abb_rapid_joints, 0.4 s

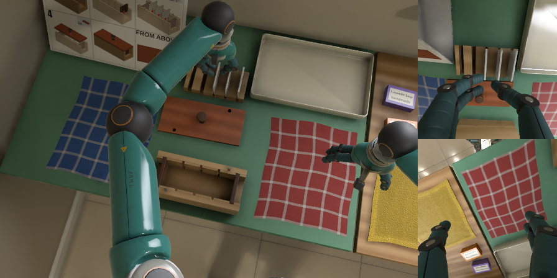R joints 105 34 -82 80 97 -84 -22, 507 -12 166, 0 0 -100, 0 100 0, 126, tips 0 -75 146, 12 74 147, -12 74 147. L joints 76 62 -51 58 -99 93 -60, 584 420 131, 0 -1 -100, 32 -95 1, 12, tips 0 15 145, 12 -14 146, -12 -14 146. Torso joints 464. Base. Camera 129 166 1121, 26 17 -95, 51 -86 -1
T_ROB_R: MoveAbsJ [105.0,34.4,-82.0,80.5,97.4,-83.5,-22.4], vmax, fine, tool0;
T_ROB_R: g_MoveTo 126.1;
T_ROB_R: Set_thumb [0.0,-74.9,145.6];
T_ROB_R: Set_index [11.5,73.6,146.7];
T_ROB_R: Set_middle [-11.5,73.6,146.7];
T_ROB_L: MoveAbsJ [75.9,61.6,-51.2,58.4,-99.4,92.6,-59.9], vmax, fine, tool0;
T_ROB_L: g_MoveTo 11.8;
T_ROB_L: Set_thumb [0.0,15.1,145.4];
T_ROB_L: Set_index [11.5,-13.9,146.4];
T_ROB_L: Set_middle [-11.5,-13.7,146.1];
Set_torso [464.2];
Set_base [0.0,0.0,0.0];

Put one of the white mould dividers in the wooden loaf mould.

T_ROB_R: MoveAbsJ [105.0,34.4,-82.0,80.4,97.4,-83.5,-22.5], vmax, fine, tool0;
T_ROB_L: MoveAbsJ [76.5,55.8,-53.0,45.4,-101.4,87.8,-67.3], vmax, fine, tool0;
T_ROB_L: g_MoveTo 12.0;
T_ROB_L: Set_thumb [0.0,15.4,145.5];
T_ROB_L: Set_index [11.5,-14.1,146.2];
T_ROB_L: Set_middle [-11.5,-13.9,146.1];
Set_base [-0.1,0.1,0.0];
